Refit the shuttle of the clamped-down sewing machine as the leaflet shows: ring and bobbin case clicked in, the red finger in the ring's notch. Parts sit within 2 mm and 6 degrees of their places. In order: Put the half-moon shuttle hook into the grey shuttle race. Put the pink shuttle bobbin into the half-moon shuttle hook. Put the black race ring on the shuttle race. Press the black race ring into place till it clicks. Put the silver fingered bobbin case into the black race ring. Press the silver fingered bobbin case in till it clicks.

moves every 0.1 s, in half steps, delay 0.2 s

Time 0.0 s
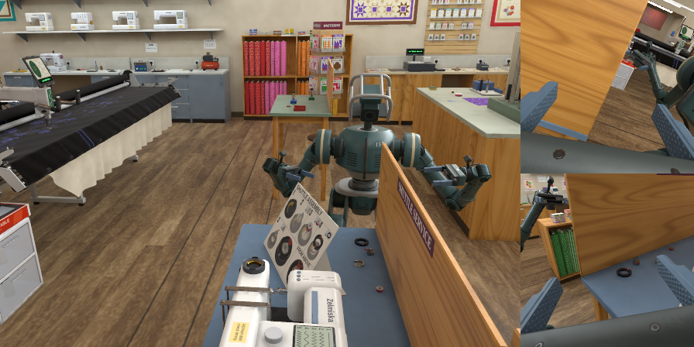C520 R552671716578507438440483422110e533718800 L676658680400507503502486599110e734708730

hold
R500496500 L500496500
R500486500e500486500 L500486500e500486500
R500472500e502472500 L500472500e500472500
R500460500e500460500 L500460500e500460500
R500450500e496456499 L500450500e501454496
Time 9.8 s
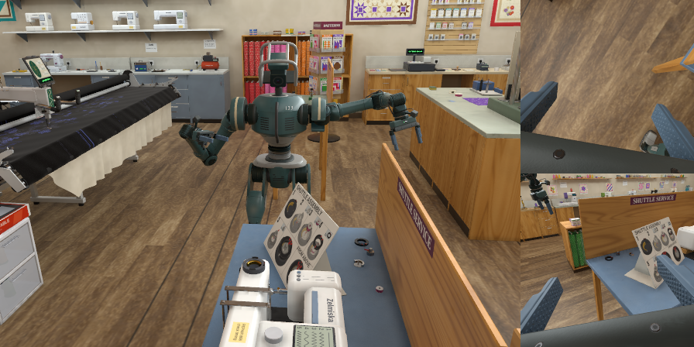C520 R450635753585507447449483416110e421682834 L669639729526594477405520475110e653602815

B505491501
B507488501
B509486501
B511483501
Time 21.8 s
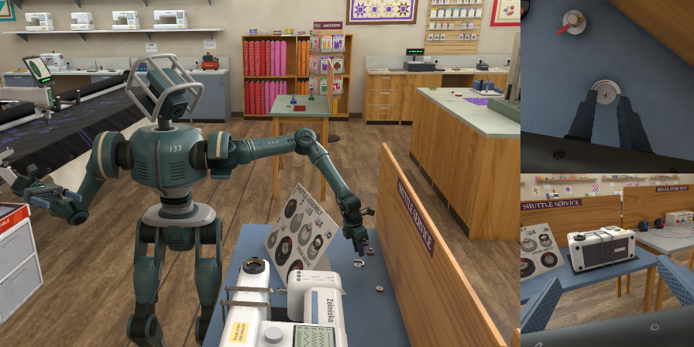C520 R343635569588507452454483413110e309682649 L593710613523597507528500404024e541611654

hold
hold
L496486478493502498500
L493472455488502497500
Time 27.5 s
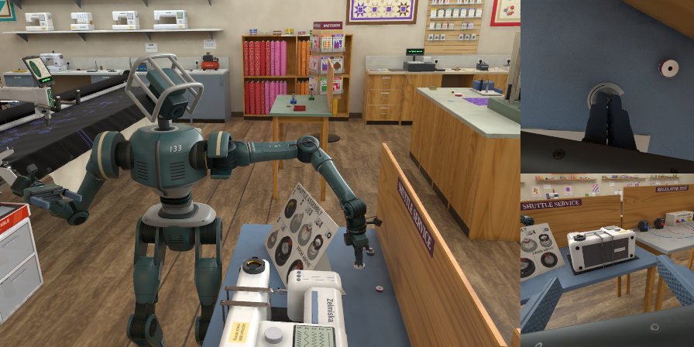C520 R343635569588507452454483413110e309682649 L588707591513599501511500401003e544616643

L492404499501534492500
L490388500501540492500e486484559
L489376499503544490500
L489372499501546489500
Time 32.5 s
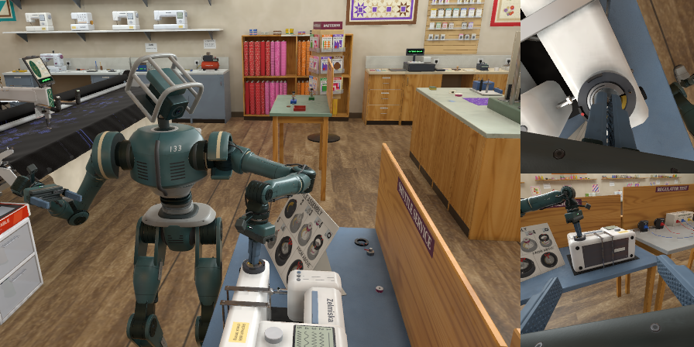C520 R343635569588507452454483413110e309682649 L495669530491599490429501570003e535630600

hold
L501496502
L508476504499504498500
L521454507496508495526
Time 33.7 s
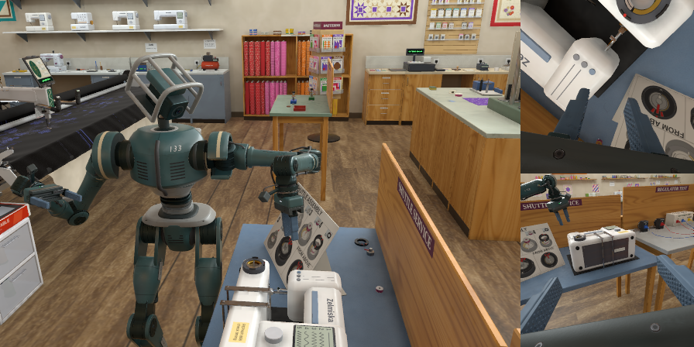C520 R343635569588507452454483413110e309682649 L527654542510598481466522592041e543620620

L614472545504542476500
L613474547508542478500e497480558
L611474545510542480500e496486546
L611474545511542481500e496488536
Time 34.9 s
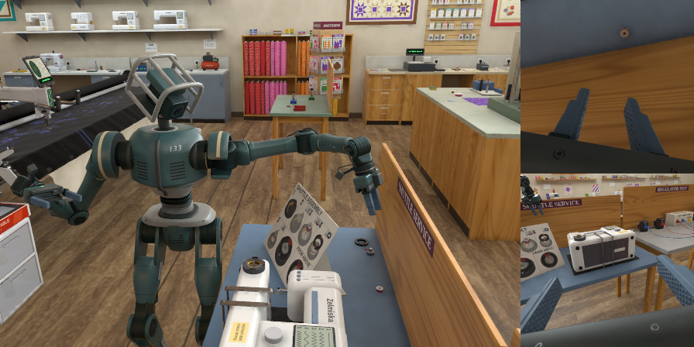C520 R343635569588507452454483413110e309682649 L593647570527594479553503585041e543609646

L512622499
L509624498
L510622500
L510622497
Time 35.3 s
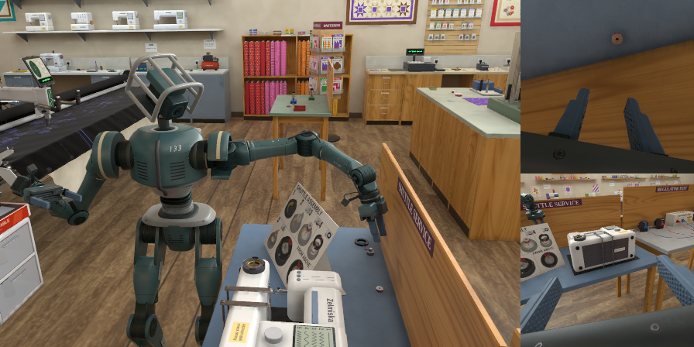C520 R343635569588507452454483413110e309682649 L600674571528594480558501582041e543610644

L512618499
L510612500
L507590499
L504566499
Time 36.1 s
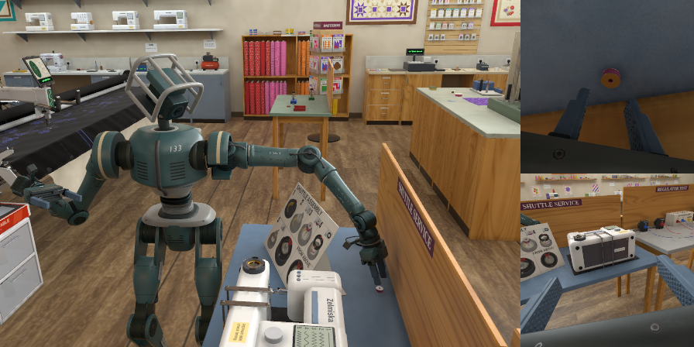C520 R343635569588507452454483413110e309682649 L603712570528594480558500581041e544621628

hold
hold
hold
L499498498
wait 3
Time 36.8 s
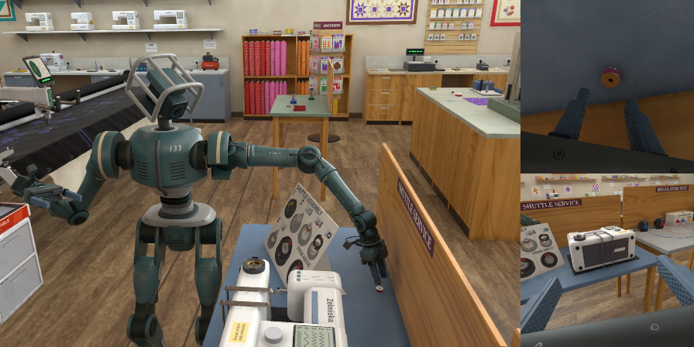C520 R343635569588507452454483413110e309682649 L603712570528594480558500581041e544621628

L501516502
L504530502
L503536500
L500532500
L500524500
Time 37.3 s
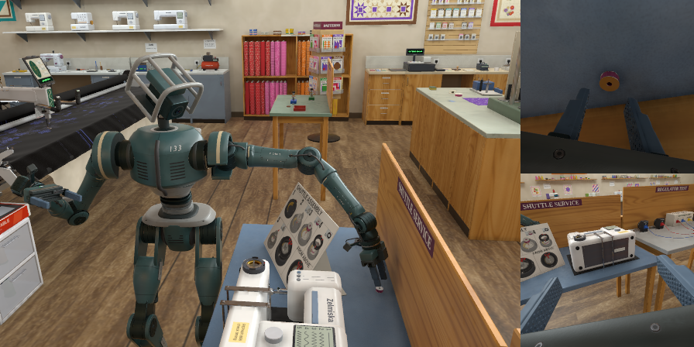C520 R343635569588507452454483413110e309682649 L604714570528594480558500582041e544622626

L501516502
L500508500
hold
hold
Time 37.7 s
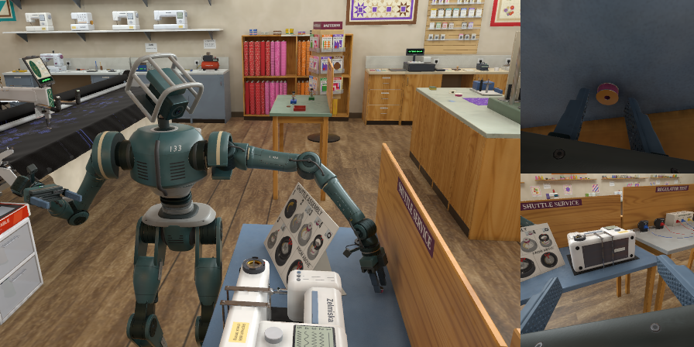C520 R343635569588507452454483413110e309682649 L604720570528594480558500581041e543625623

L500500500500500500460
L500500500500500500460
L500500500500500500464
hold
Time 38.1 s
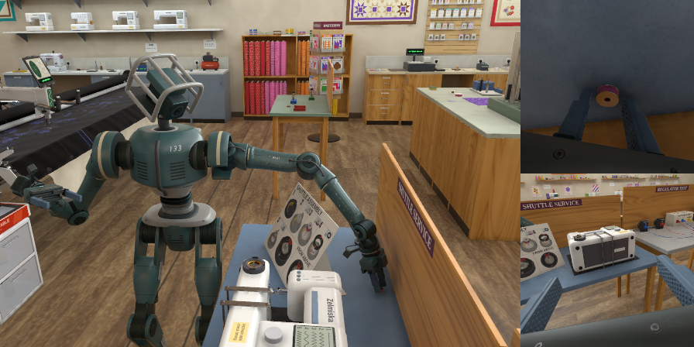C520 R343635569588507452454483413110e309682649 L604720570528594480558500581032e543626623

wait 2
L500498500
L500492500
L500482500
L500470500
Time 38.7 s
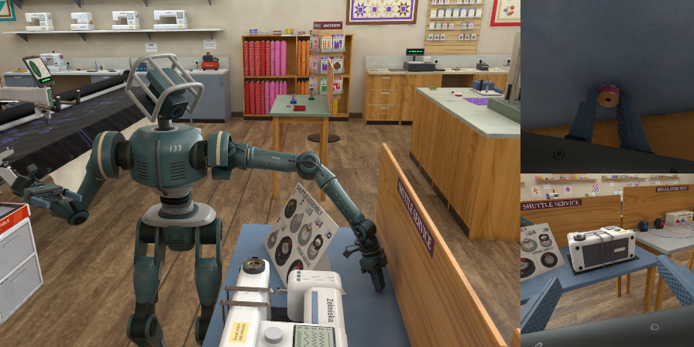C520 R343635569588507452454483413110e309682649 L604720570528594480558500581023e543625623

L500460500
L500456500
L500460497
L500476500
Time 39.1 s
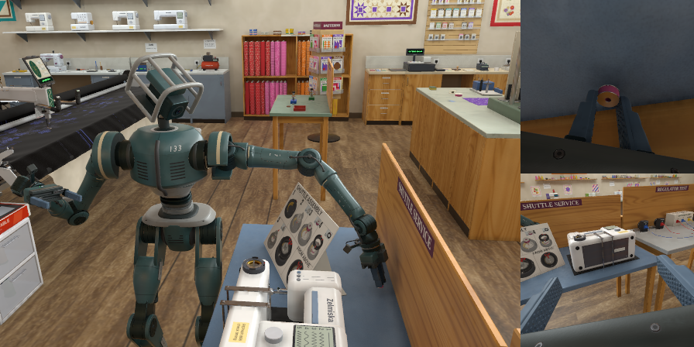C520 R343635569588507452454483413110e309682649 L604714570528594480558500581023e544622626

hold
L500500500
hold
hold
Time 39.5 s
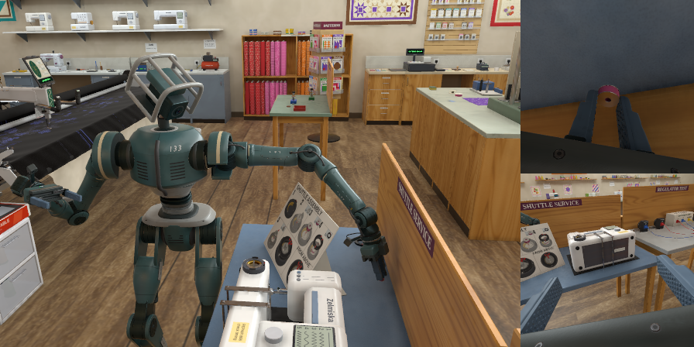C520 R343635569588507452454483413110e309682649 L604709570528594480558500582023e544620629

hold
hold
L499502498
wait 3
L498472501502502499500
L496442501503506498500
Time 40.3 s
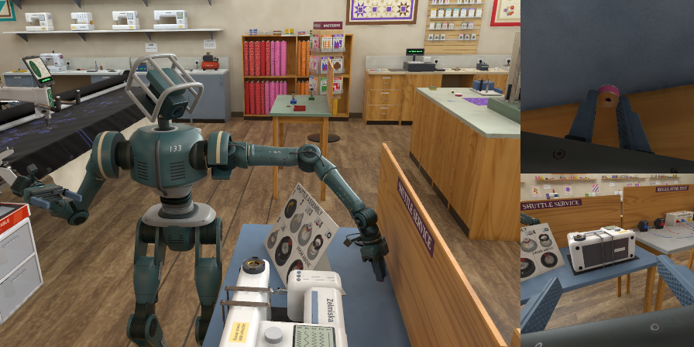C520 R343635569588507452454483413110e309682649 L604709570528594480558500582023e544620629

L493410501505508496500e501474550
L490392500505510496500
L490382503505510496500
L490380503505510493500
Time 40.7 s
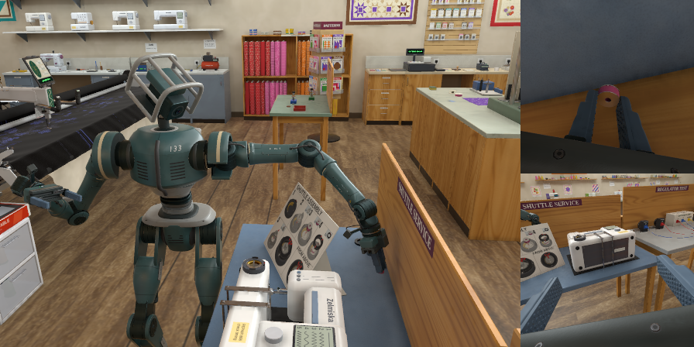C520 R343635569588507452454483413110e309682649 L603701570529594481560498580023e544616634

L490380500505510493500
L490380500506512495500
L489380499506512495500e499498511
L483382498505512496500
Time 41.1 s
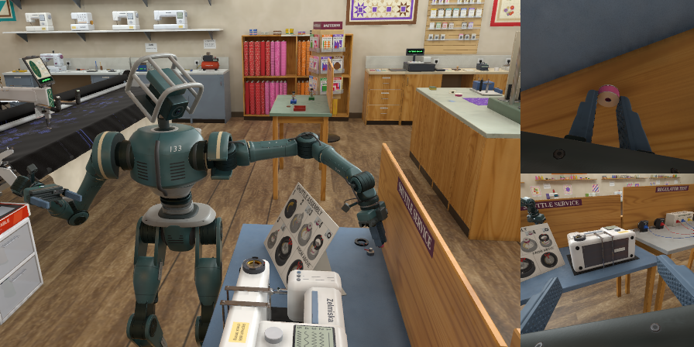C520 R343635569588507452454483413110e309682648 L601676571531593482565493575023e543611643

L468388492505512496500
L449402484505514496500
L421432470504516499500
L401464461503518500500
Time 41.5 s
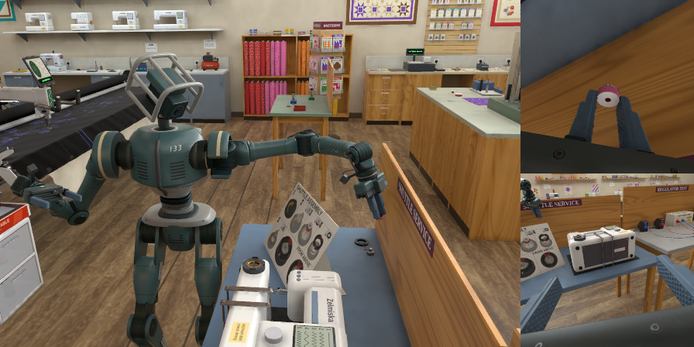C520 R343635569588507452454483413110e309682649 L596648570532593482572488568023e543610645

L391496455500516503500
L387518453499514506500
L387528453499514506500
L387530453499516506500e503512475
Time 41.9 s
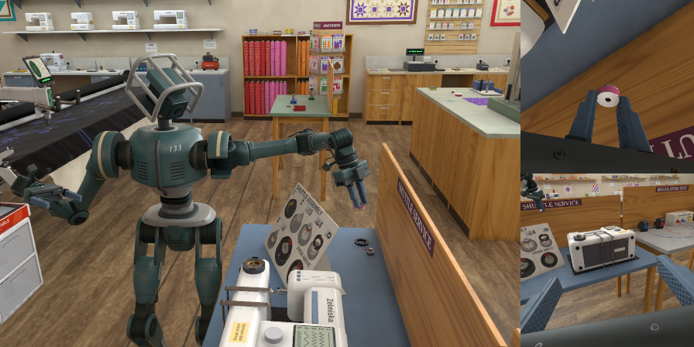C520 R343635569588507452454483413110e309682649 L577639563531593480580486559023e543610643

L387528453498516507500e504518466
L386528455498514507500
L387526453498514507500
L387528453498514507500
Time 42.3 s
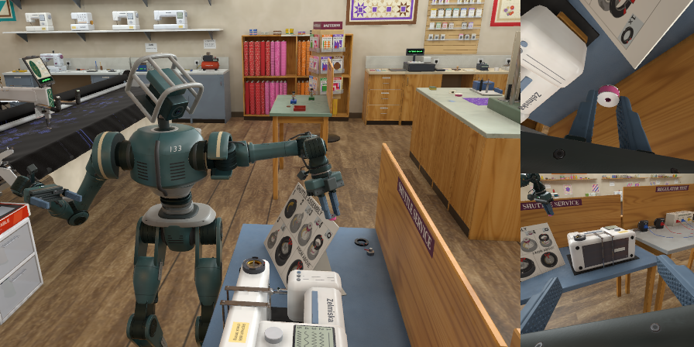C520 R343635569588507452454483413110e309682648 L557644554526594477585489551023e544612638

L389528455498514507500
L389528455497514505500
L389526455497514505500
L389526455497516505500
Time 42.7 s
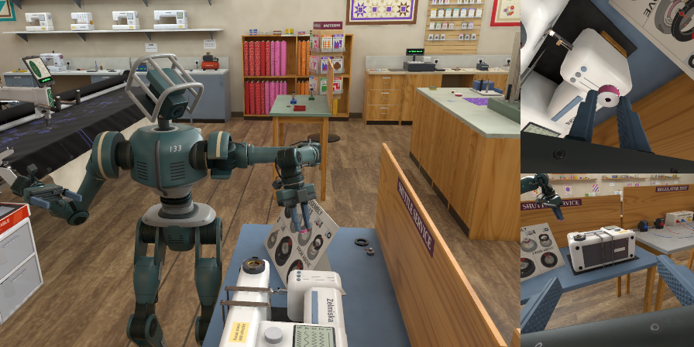C520 R343635569588507452454483413110e309682649 L530650543519594473591494542023e544616627

L393532457497514505500
L404536461497512505500
L427538471498510504500
L455536482e489510473
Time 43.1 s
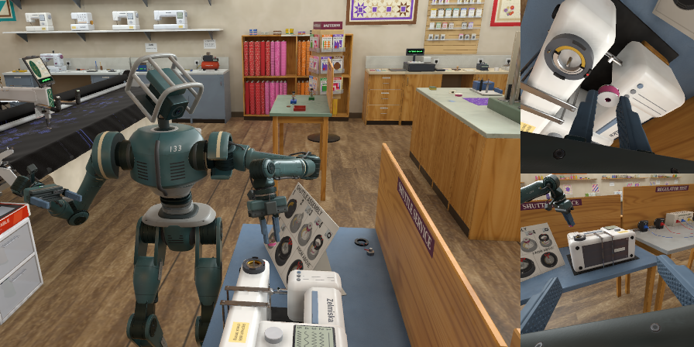C520 R343635569588507452454483413110e309682649 L509655535513594469594497533023e541623611

L481524492498504501500e497502492
L495506497498502501500
hold
hold
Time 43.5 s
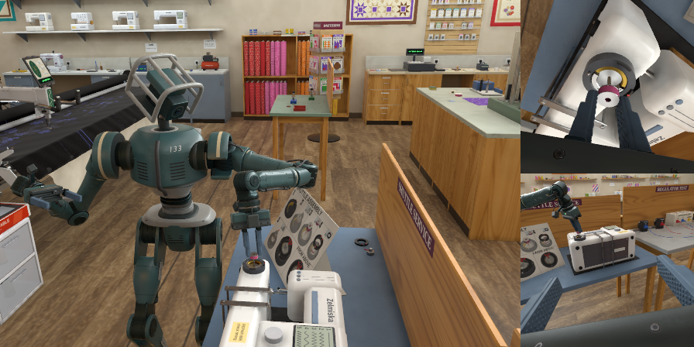C520 R343635569588507452454483413110e309682648 L496663529509594467596500527023e538627604

hold
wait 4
L503506500
L503512500497500500500
L502514499
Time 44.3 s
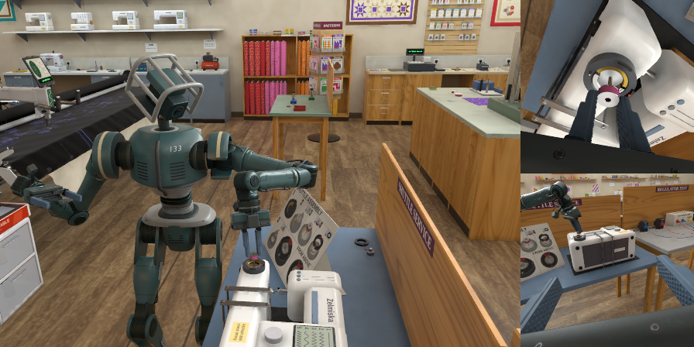C520 R343635569588507452454483413110e309682648 L496663529509594467596500527023e538627604

L500514500
L500514500
L500514500
L500512500
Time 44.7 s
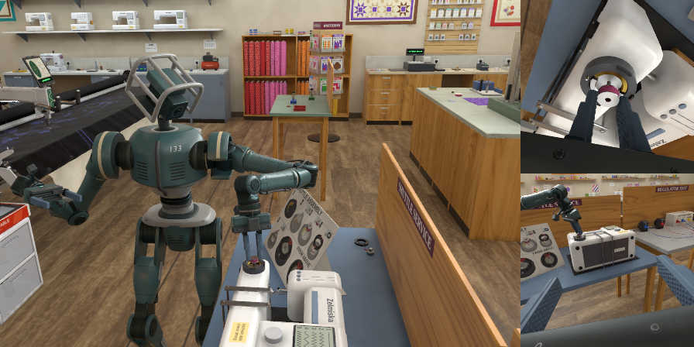C520 R343635569588507452454483413110e309682648 L496666529509594466596500527023e538627605

L500510500
L500508500
L500506500
hold
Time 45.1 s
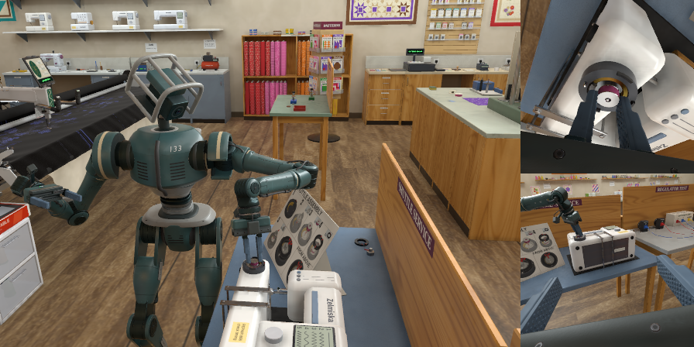C520 R343635569588507452454483413110e309682648 L496668529509594466596500527023e538628605

hold
hold
L500500500500500500510
L500500500500500500508
hold
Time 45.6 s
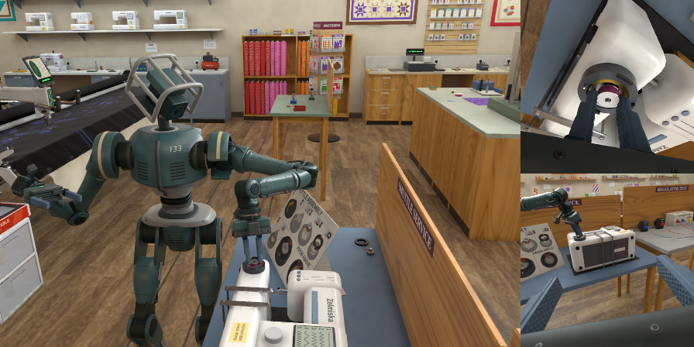C520 R343635569588507452454483413110e309682648 L496669529509594466596500527023e538628605

hold
L500484500
L500456500
L504426505500496500540
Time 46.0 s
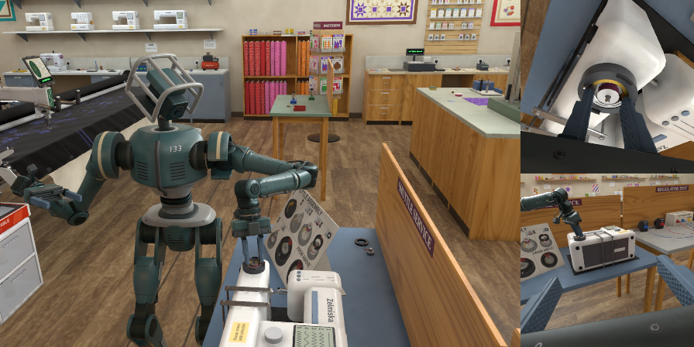C520 R343635569588507452454483413110e309682648 L496669529509594466596500527031e538628605

L514402515501492502540
L531400534502482503540
L553416558502470503535
L569444578504460505500
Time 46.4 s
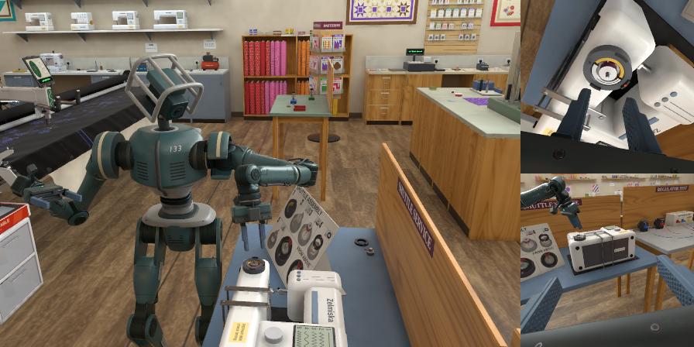C520 R343635569588507452454483413110e309682648 L497655530510594467596501529043e538625604

L581474591502454506500
L585494596502452506500
L586502597501452504500
L584504597501452504500
